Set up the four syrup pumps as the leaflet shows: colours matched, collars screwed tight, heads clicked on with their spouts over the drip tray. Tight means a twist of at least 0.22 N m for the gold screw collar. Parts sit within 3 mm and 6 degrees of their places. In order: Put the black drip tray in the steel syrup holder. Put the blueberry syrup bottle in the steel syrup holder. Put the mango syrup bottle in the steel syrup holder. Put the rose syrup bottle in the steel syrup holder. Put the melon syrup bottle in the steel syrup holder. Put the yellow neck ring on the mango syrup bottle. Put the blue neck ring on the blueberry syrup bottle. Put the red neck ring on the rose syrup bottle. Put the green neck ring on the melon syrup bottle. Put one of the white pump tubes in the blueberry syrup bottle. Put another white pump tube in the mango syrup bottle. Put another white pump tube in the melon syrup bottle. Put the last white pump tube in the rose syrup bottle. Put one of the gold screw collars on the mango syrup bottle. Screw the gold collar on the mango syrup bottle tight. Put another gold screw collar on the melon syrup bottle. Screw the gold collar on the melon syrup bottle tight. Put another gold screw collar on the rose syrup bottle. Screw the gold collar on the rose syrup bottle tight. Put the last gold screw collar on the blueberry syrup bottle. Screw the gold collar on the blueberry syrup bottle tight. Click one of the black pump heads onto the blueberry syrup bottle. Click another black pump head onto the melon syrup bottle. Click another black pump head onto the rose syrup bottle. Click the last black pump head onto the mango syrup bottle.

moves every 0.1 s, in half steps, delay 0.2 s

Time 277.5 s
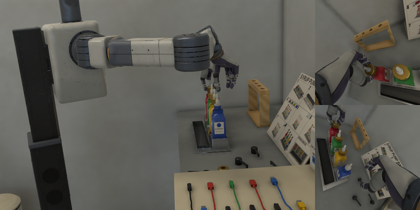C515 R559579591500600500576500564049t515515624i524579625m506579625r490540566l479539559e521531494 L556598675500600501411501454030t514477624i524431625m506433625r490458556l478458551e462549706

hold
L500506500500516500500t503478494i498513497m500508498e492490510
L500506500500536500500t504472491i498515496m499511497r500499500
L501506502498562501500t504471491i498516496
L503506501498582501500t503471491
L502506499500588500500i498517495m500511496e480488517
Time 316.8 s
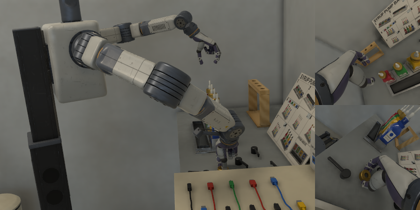C515 R547643547500600500504500600031t515522624i524569625m506568625r491540560l479540555e503548475 L556566674500600500400500503049t516485624i524421625m506421626r490459566l479461560e458528712

R500496500
R500472507500496500500
R502444518500492500500r499501499l500501498
R505422539499486498500
R508414559500478500500
R509408572500474500500i499492498r500501499e533482527
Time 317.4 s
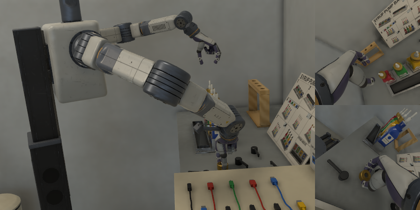C515 R547637549500600500501500600031t515522624i524569625m506568625r490540558l479541552e503546474 L556566674500600500400500503049t516485624i524421625m506421626r490459566l479461560e458528712

R512410575500474500500e541480536
R509414575500474500500e543484542
R510414576501476502500r500502499e543486546
R509416575501476502500e543482551
R509416575500476500500
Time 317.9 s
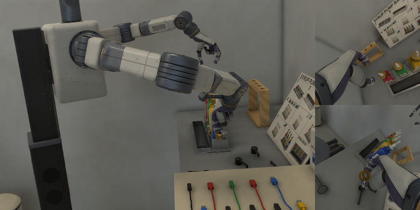C515 R550614566501600500479500598031t515522624i524569625m506568625r490541556l478541551e511542481 L556566674500600500400500503049t516485624i524421625m506421626r490459566l479461560e458528712

R510414576500476500500
R510416576498478501500
R510416576500476500500
R509420579500474500500e539466582
R509434579500470500500
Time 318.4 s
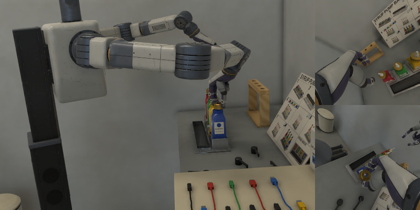C515 R552593584500600500461500592031t515522624i524569625m506568625r490543556l478541551e523537497 L556566674500600500400500503049t516485624i524421625m506421626r490459566l479461560e458528712

R509452579500466500500
R507498557500470500500
R505534530500478500500
R501536509500488500500
hold
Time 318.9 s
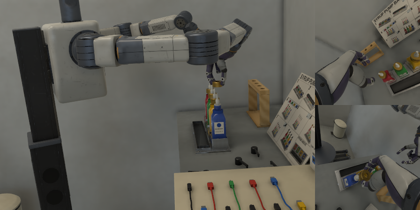C515 R554577604500600500438500578031t515522624i524569625m506568625r490543556l478541551e531532520 L556566674500600500400500503049t516485624i524421625m506421626r490459566l479461560e458528712

hold
hold
hold
hold
R500506500
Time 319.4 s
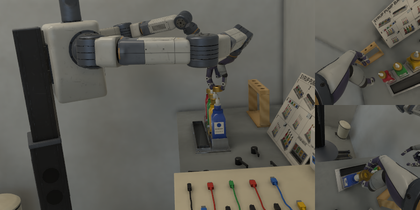C515 R555582607500600500432500573031t515522624i524569625m506568625r490543556l478541551e532534523 L556566674500600500400500503049t516485624i524421625m506421626r490459566l479461560e458528712

R497512502
R497526502
R498538501
R500546500
R500546500e499514503
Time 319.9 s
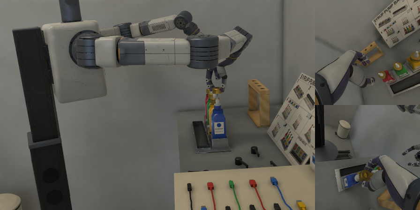C515 R554584607500600500432500573031t515522624i524569625m506568625r490543556l478541551e532536523 L556566674500600500400500503049t516485624i524421625m506421626r490459566l479461560e458528712

R500542500
R500532500
R500524500
R500518500
hold
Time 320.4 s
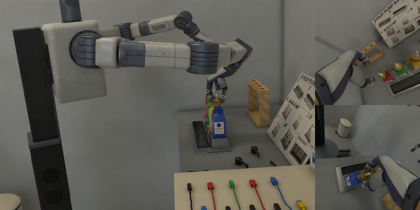C515 R554596607500600500432500573031t515522624i524569625m506568625r490543556l478541551e531540523 L556566674500600500400500503049t516485624i524421625m506421626r490459566l479461560e458528712

R500504500
hold
hold
R502504499500516500500t502523494i498489498m500490497
R502504499500538500500t503529491i498486497m499488496
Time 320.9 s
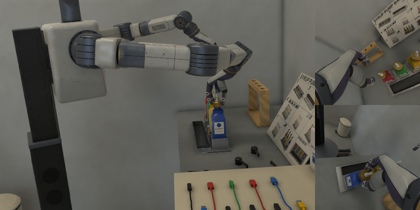C515 R554598607500600500432500573031t515522624i524569625m506568625r490543556l478541551e531541523 L556566674500600500400500503049t516485624i524421625m506421626r490459566l479461560e458528712

R503504498500568500500t504530490i498486496e488486439
R502504496500590500500i498485495m499486495
R501504497500590500500e485464439
R501504497500584500500
R501504497500576500500e493456474
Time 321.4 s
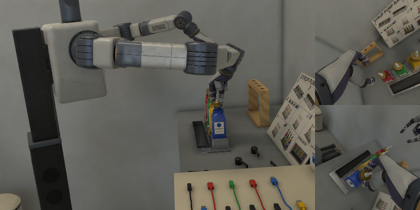C515 R554598607501600500469501595030t515523624i524569625m506568625r490543556l478541551e529539513 L556566674500600500400500503049t516485624i524421625m506421626r490459566l479461560e458528712

R501504497500572500500e496452486
R501504497500568500500
R499504498500566500500
R499504498500572500500
R499504498500582500500
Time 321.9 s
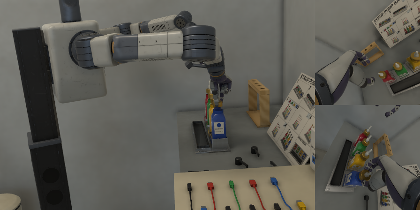C515 R554598606500600499536501593030t515524624i524569625m506568625r490543556l478541551e528528507 L556566674500600500400500503049t516485624i524421625m506421626r490459566l479461560e458528712

R499504498500590500500e513514536
R499504498500600500500
R497504499500608500500e521512579
R497504499498610501500
R497504499497610499500
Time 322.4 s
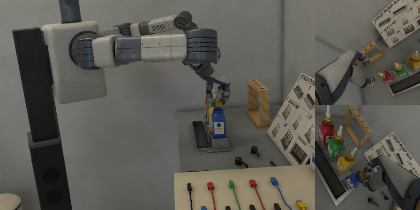C515 R554598606500600500590500544030t515524624i524569625m506568625r490543556l478541551e530530513 L556566674500600500400500503049t516485624i524421625m506421626r490459566l479461560e458529712

R497504499497612499500e509526605
R497504499498612501500e503508604
R498504501499610503500e499474597
R497504502498610501500t502529491i498484496
R497504502498612501500
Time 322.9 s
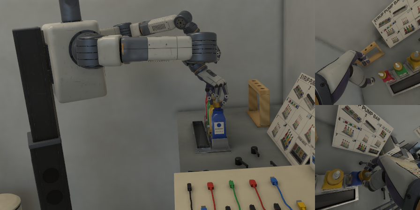C515 R554598606500600501580501440030t515523624i524569625m506568625r490543556l478541551e533534537 L556566674500600500400500503049t516485624i524421625m506421626r490459566l479461560e458528712

R498504501499602503500e487450577 Le501500502
R498504501499562503500
hold
R497502499499504503500
hold
